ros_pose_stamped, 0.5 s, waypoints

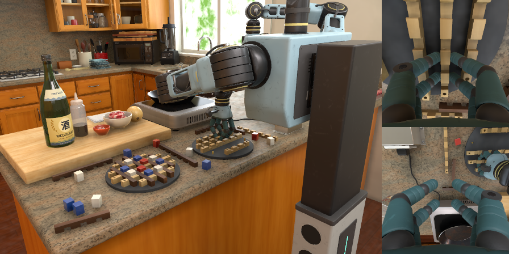R 400 -249 296, 0 2 -100, 0 100 2, 20, tips 19 -18 130, 19 18 130, -19 18 130, -19 -18 130. L 397 -71 29, 0 1 -100, 100 4 0, 10, tips 19 13 130, 19 -13 130, -19 -14 130, -19 12 130. Base. Camera -427 784 469, 73 -61 -32, -65 -76 -2
right_pose: {position: {x: 0.3996, y: -0.2489, z: 0.2962}, orientation: {x: 0.001, y: -1.000, z: -0.009, w: 0.001}}
right_gripper: {position: 0.0197}
right_thumb: {thumb_x: 0.0186, thumb_y: -0.0184, thumb_z: 0.1300}
right_index: {index_x: 0.0186, index_y: 0.0175, index_z: 0.1299}
right_middle: {middle_x: -0.0186, middle_y: 0.0175, middle_z: 0.1299}
right_ring: {ring_x: -0.0186, ring_y: -0.0175, ring_z: 0.1299}
left_pose: {position: {x: 0.3969, y: -0.0709, z: 0.0289}, orientation: {x: -0.691, y: -0.722, z: -0.001, w: 0.004}}
left_gripper: {position: 0.0099}
left_thumb: {thumb_x: 0.0186, thumb_y: 0.0129, thumb_z: 0.1298}
left_index: {index_x: 0.0186, index_y: -0.0132, index_z: 0.1302}
left_middle: {middle_x: -0.0186, middle_y: -0.0136, middle_z: 0.1301}
left_ring: {ring_x: -0.0186, ring_y: 0.0124, ring_z: 0.1304}
base: {forward: 0.0000, left: 0.0000, turn_left: 0.000}

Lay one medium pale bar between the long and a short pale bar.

right_pose: {position: {x: 0.3674, y: -0.2460, z: 0.1450}, orientation: {x: 0.010, y: -0.998, z: -0.055, w: 0.001}}
right_gripper: {position: 0.0205}
right_thumb: {thumb_x: 0.0186, thumb_y: -0.0185, thumb_z: 0.1309}
right_index: {index_x: 0.0186, index_y: 0.0183, index_z: 0.1307}
right_middle: {middle_x: -0.0186, middle_y: 0.0183, middle_z: 0.1307}
right_ring: {ring_x: -0.0186, ring_y: -0.0183, ring_z: 0.1307}
left_pose: {position: {x: 0.4012, y: -0.0589, z: 0.0701}, orientation: {x: -0.723, y: -0.691, z: -0.001, w: 0.005}}
left_gripper: {position: 0.0273}
left_thumb: {thumb_x: 0.0186, thumb_y: 0.0214, thumb_z: 0.1309}
left_index: {index_x: 0.0186, index_y: -0.0216, index_z: 0.1304}
left_middle: {middle_x: -0.0186, middle_y: -0.0224, middle_z: 0.1307}
left_ring: {ring_x: -0.0186, ring_y: 0.0217, ring_z: 0.1315}
base: {forward: 0.0001, left: 0.0001, turn_left: 0.000}
